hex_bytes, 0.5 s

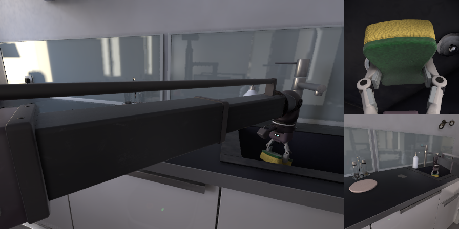R 374 286 535, 0 100 0, -45 0 89, 46. Camera 1174, 1 26 97, 100 -2 0

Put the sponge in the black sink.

802801A898008008005D3
